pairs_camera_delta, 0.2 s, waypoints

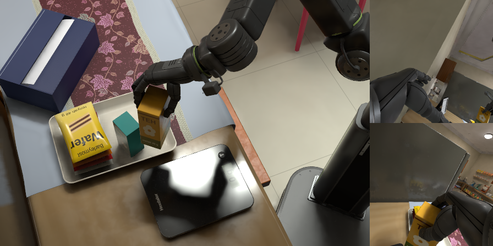R -61 -31 922, -27 73 63, -94 -35 0, 40, tips 13 11 105, 17 64 105, 3 64 105, -10 63 102, -23 73 92. L 529 141 790, -93 -22 28, 36 -55 75, 81, tips 13 10 103, 18 -89 104, 3 -89 105, -11 -90 102, -24 -88 86. Camera 1024, 0 -50 -86

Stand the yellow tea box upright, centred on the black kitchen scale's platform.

R: position x=+28 y=+32 z=-8 rotation rx=-0.4 ry=-5.3 rz=-10.2 grip=-15 thumb thumb_x=+1 thumb_y=+15 thumb_z=-2 index index_x=+0 index_y=-10 index_z=-2 middle middle_x=+0 middle_y=-4 middle_z=+0 ring ring_x=+0 ring_y=-2 ring_z=-1 little little_x=+0 little_y=+2 little_z=-1 | L: position x=+0 y=+0 z=+0 rotation rx=+0.0 ry=-0.1 rz=+0.0
